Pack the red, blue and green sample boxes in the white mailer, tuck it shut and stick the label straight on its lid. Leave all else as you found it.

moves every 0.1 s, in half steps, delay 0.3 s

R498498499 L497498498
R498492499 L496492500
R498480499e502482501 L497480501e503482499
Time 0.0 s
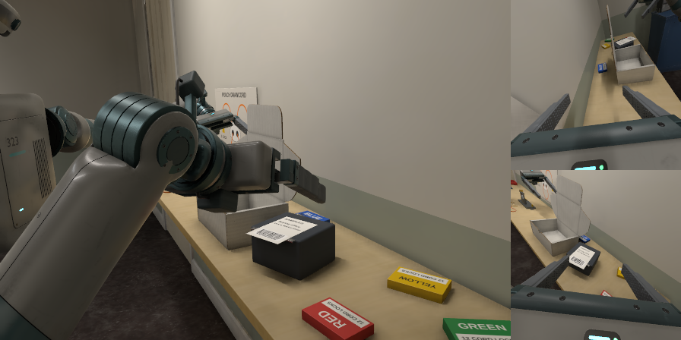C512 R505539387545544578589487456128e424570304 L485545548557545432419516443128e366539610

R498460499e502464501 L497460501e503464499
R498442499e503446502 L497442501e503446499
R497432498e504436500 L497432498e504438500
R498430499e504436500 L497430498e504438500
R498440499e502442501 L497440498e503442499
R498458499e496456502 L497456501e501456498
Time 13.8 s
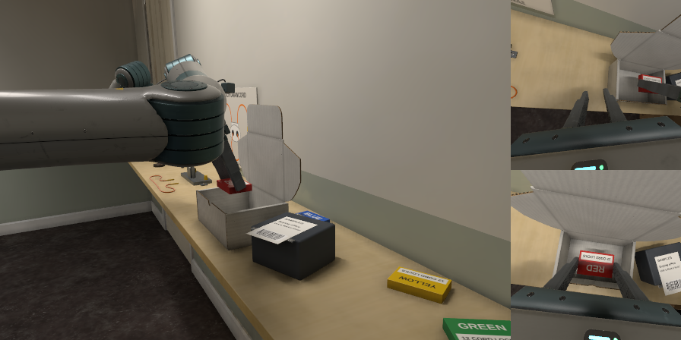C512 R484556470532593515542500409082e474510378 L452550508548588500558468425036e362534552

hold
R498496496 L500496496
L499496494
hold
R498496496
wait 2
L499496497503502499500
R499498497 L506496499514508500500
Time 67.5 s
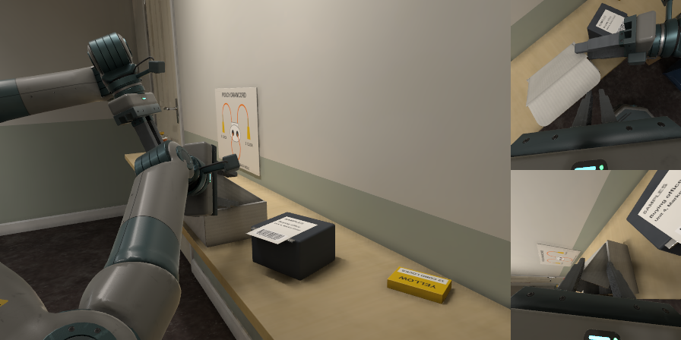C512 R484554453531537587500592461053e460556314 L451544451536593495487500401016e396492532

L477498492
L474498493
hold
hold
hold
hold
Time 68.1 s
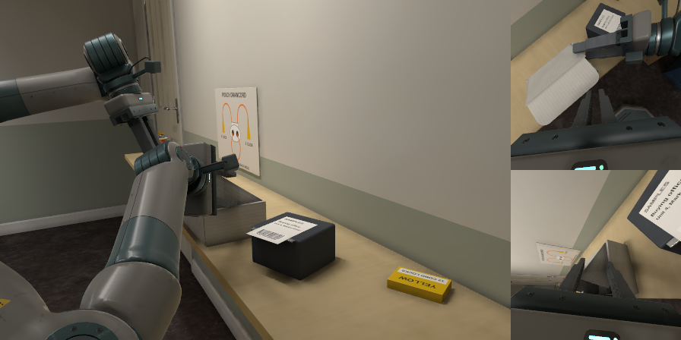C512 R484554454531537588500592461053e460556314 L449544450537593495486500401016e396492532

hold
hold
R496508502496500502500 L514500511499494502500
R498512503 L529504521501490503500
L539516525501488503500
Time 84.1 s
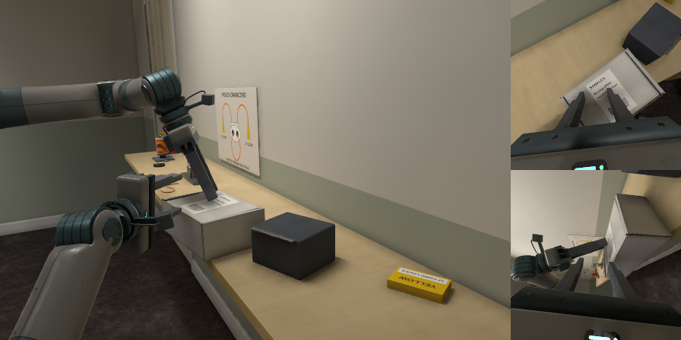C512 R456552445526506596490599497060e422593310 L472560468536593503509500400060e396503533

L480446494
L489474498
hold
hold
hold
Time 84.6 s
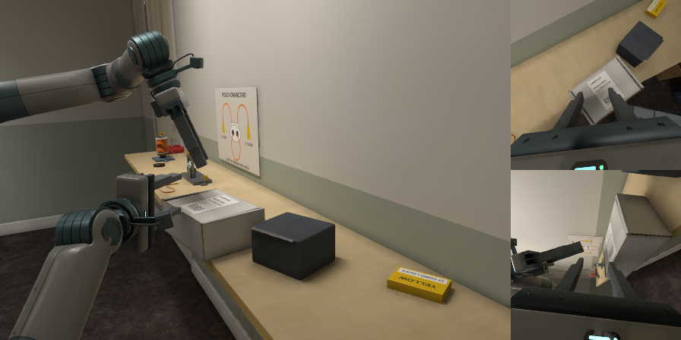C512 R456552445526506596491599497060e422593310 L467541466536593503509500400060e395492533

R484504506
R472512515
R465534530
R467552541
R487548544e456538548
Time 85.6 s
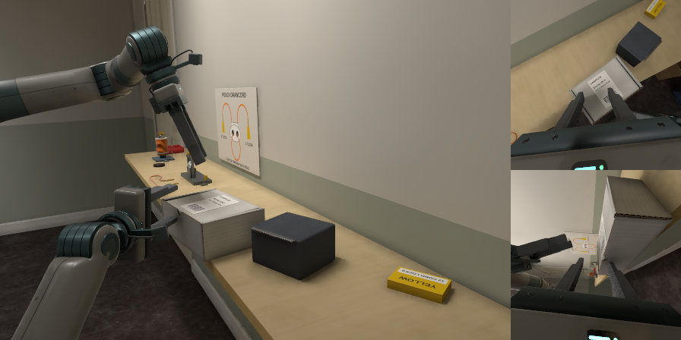C512 R452560452526506596490599497060e414600317 L467540466536593503509499400042e395491533

R549498543e545486538 L555546511501490498500
R539498532e538486529 L558548513501490498500
R512494507 L557548510501490498500
R487490475 L555546511501492498500
R468480435 L547538508501492498500
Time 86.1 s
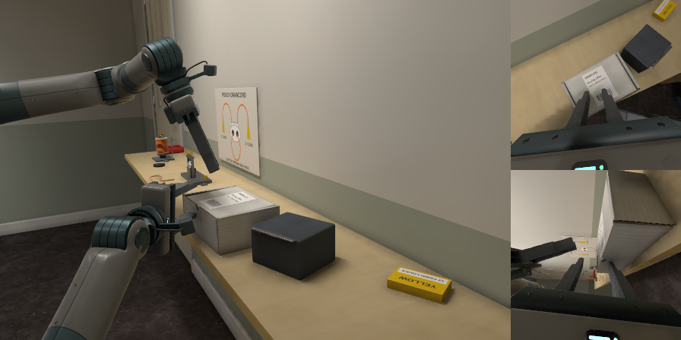C512 R462560460526506596490599497060e420599325 L475547468535594504513500401030e398495531

R462468403e483480404 L538530507
R470458386 L523520505
R484454391
R493464422
R496476455
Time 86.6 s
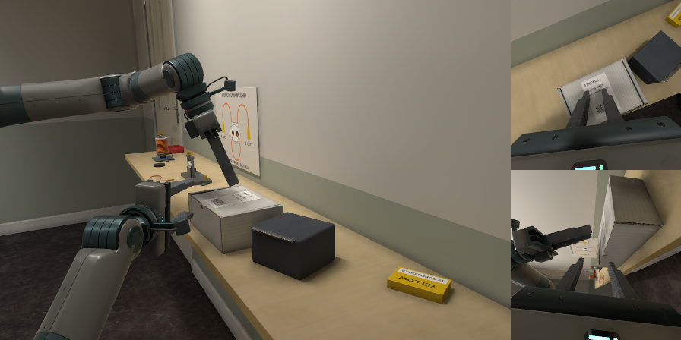C512 R459557452526506596490599497060e420598320 L484555470535593506518500402030e402500527

R496488483
hold
hold
hold
L495516490500498500500
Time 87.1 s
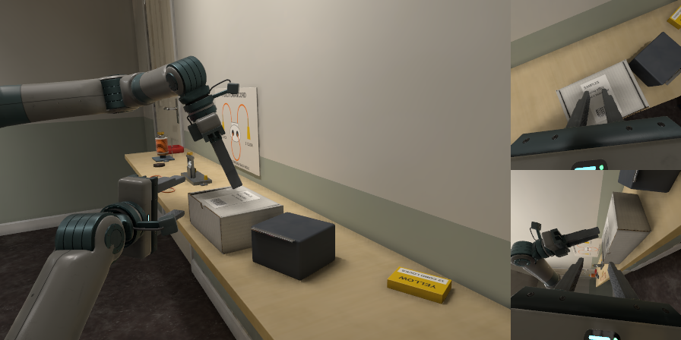C512 R458552440526506596490599497060e420592305 L486556470535593507519500402030e403501526

L493532481500496500500e508512491
L491544480
L494540487
L496528495
L497512498
L492494497
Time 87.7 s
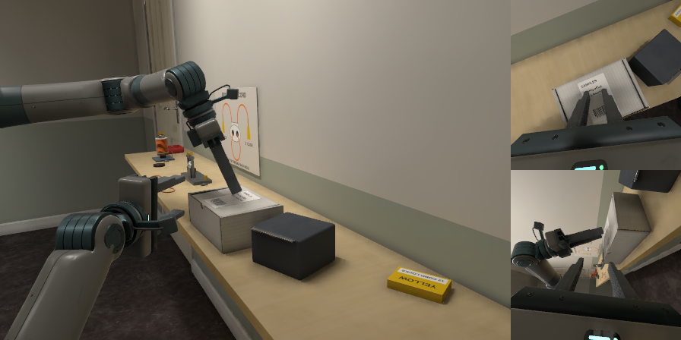C512 R458552440526506596490599497060e420592305 L485560468535593507520500402030e404502525

L484486492
L458484480
L438486470
L442502473
L460516482
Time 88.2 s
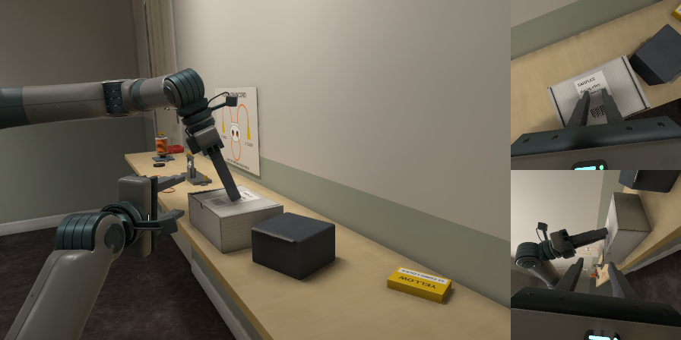C512 R458552440526506596490599497060e420592305 L484562467535593508520500402030e404503525

L481520493
L492514497
hold
hold
L497486498499500502500
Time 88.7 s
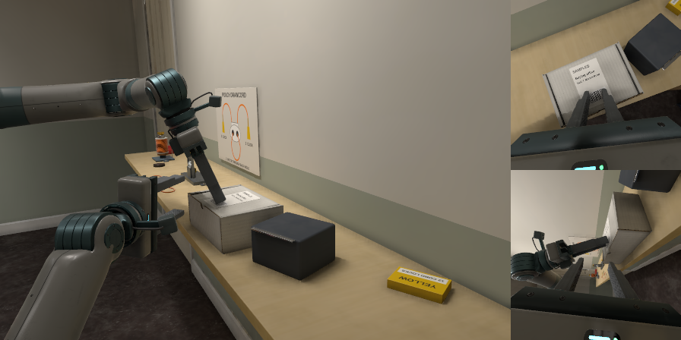C512 R458552440526506596490599497060e420592305 L476563463535593508520500402030e403504527

L494464498499500502530
L487426494
L479394489
L471382486
L467390484
L474422488
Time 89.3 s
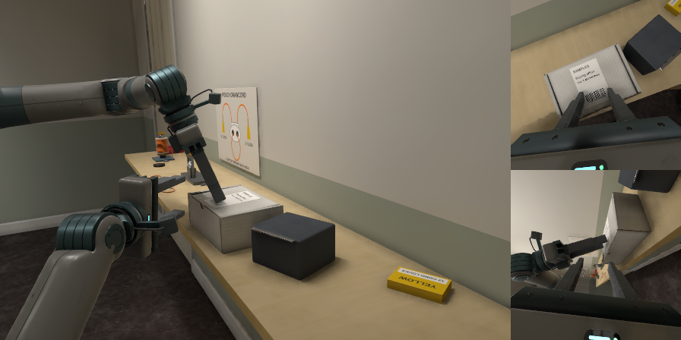C512 R458552440526506596490599497060e420592305 L476559463535593507520500402060e403501526

hold
hold
hold
hold
hold
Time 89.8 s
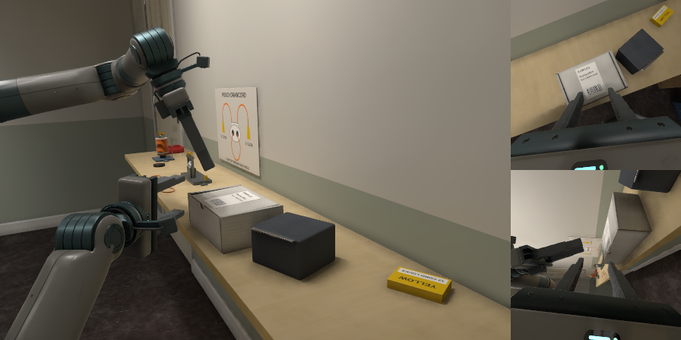C512 R458552440526506596490599497060e420592305 L471541460535593507520500402060e402491526

hold
hold
hold
hold
hold
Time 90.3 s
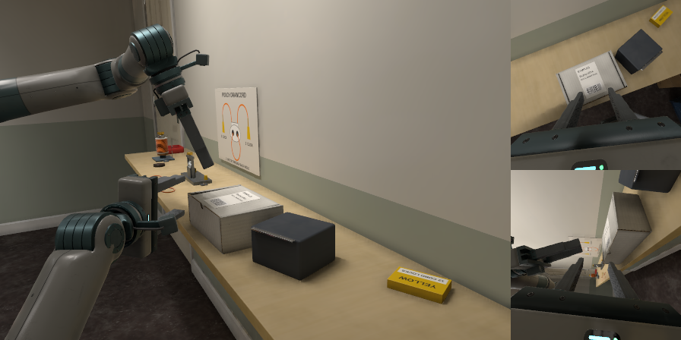C512 R458552440526506596490599497060e420592305 L471541460535593507520500402060e402491526

hold
hold
hold
hold
hold
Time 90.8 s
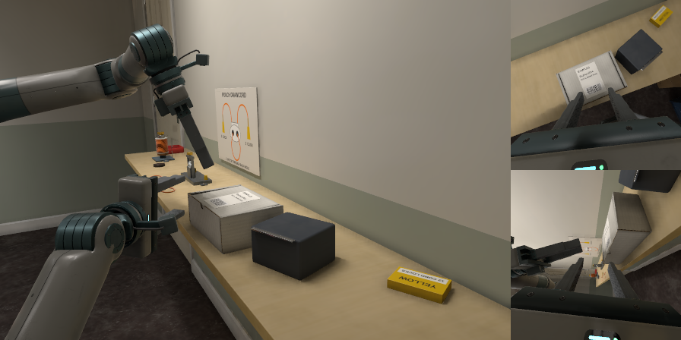C512 R458552440526506596490599497060e420592305 L471541460535593507520500402060e402490526

done
